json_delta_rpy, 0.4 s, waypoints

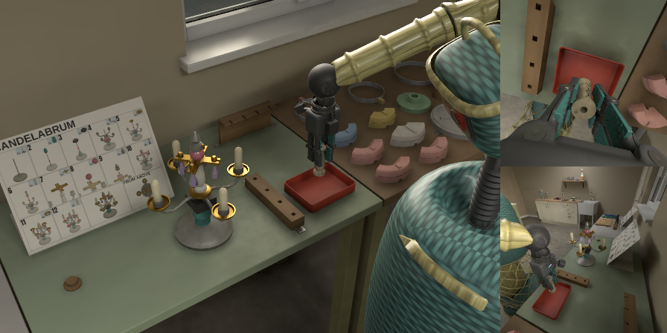R 593 -284 137, -1 0 -100, -19 -98 1, 25. Camera -168 734 1062, 57 -56 -61, -71 -71 -1

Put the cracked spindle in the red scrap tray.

{"arm": {"position": {"x": -0.9, "y": -0.8, "z": -22.1}, "rotation": {"roll": 0.1, "pitch": -0.2, "yaw": -0.1}, "grip": 0.19}}
